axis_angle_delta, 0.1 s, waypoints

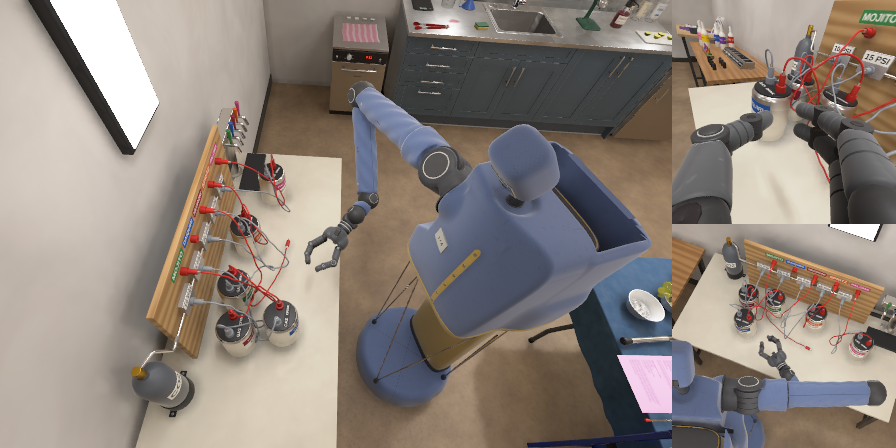R 480 -275 247, 82 52 -25, 56 -82 12, 28, tips 0 -26 176, 15 24 178, -15 24 178. Base. Camera 657 349 1460, -21 -53 -82, -95 29 6

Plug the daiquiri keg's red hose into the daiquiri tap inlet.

position: -3.6 -8.6 -2.3; rotation: -0.66 0.63 0.42 17.0; gripper: 2.9; thumb: 0.0 0.0 0.0; index: 0.0 0.0 0.0; middle: 0.0 0.0 0.0
base: 0.0 0.0 -0.1
